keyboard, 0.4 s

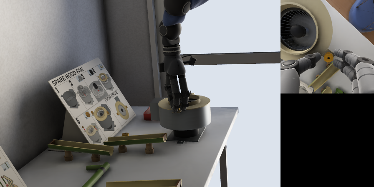R 83 461 1560, 0 100 0, 28 0 -96, 32, tips 0 -28 177, 15 27 178, -15 26 178. Base. Camera 1412, -2 26 97, 100 9 0

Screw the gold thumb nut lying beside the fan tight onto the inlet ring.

> a2 r1 s1 q41
